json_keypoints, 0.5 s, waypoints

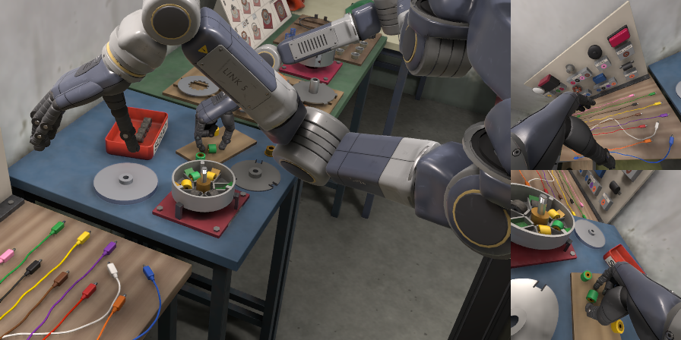R 472 -417 29, 0 0 -100, 94 34 0, 17, tips 15 24 124, 15 70 125, 6 43 74, -10 41 66, -21 39 60. L 590 66 337, 0 0 -100, -100 0 0, 96, tips 15 12 123, 21 -106 124, 4 -106 125, -13 -107 122, -28 -104 102. Base. Camera 351 742 803, 1 -81 -58, -99 -8 9
{"right": {"points": [472.0, -416.7, 148.5, 454.5, -423.4, 28.5, 489.7, -410.5, 28.5], "thumb": [14.9, 24.2, 124.0], "index": [14.7, 70.1, 125.4], "middle": [6.3, 43.2, 74.3], "ring": [-9.9, 40.5, 66.3], "little": [-21.1, 38.8, 59.8]}, "left": {"points": [590.3, 66.0, 457.1, 532.0, 66.3, 337.2, 648.0, 66.2, 336.9], "thumb": [15.1, 12.0, 123.1], "index": [21.1, -105.6, 124.2], "middle": [4.0, -106.2, 125.3], "ring": [-12.5, -106.9, 121.5], "little": [-28.1, -104.4, 102.2]}, "base": [0.0, 0.0, 0.000]}

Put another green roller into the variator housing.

{"right": {"points": [473.6, -419.9, 149.5, 460.2, -425.0, 29.5, 487.5, -415.1, 29.5], "thumb": [15.0, 29.9, 124.2], "index": [14.9, 63.3, 125.5], "middle": [6.3, 44.2, 74.3], "little": [-21.1, 39.8, 59.8]}, "left": {"points": [590.1, 66.0, 457.2, 531.8, 66.2, 337.3, 647.8, 66.1, 337.1]}, "base": [0.0, -0.1, 0.000]}
